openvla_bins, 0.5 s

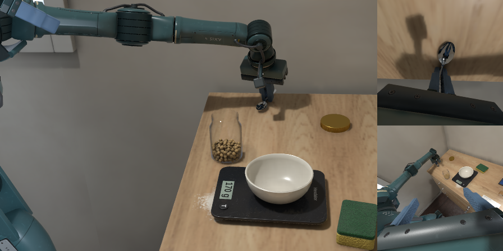R -235 -167 785, 54 22 81, 70 42 -58, 110. L 212 -79 1446, 21 65 73, -90 -16 40, 6. Camera 1572, -8 -86 -50

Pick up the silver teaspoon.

128 128 128 128 128 128 255 119 119 110 125 99 111 0
